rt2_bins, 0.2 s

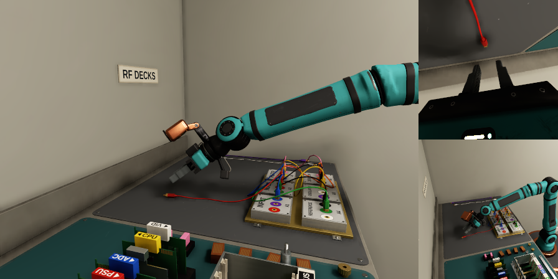R 900 37 72, 77 18 -61, -23 97 0, 32. Base. Camera 520 740 342, 35 -92 -19, -93 -35 -1

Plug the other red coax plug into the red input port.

0 131 129 116 128 128 128 180 128 128 128
